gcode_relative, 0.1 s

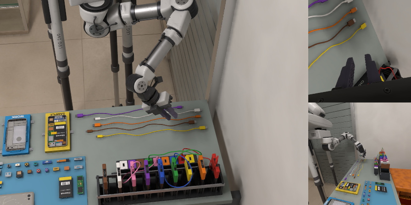R 638 187 129, 23 57 -79, 39 69 61, 23. Base. Camera 1721 -283 1624, -60 22 -77, 31 95 3

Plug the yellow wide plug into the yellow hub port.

G91 G1 X-0.3 Y13.5 Z-8.4 A4.2 B6.7 C-6.7 S22.7
